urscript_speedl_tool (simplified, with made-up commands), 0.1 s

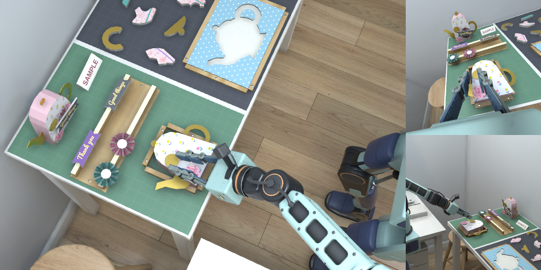R -50 1154 333, -72 60 36, 45 0 89, 23. Camera 1251, 0 94 33, 100 0 0

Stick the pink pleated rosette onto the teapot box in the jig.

speedl(in_tool([0.138, -0.015, 0.178, -0.10, 0.08, 0.08]), a=5)
rq_move(150)
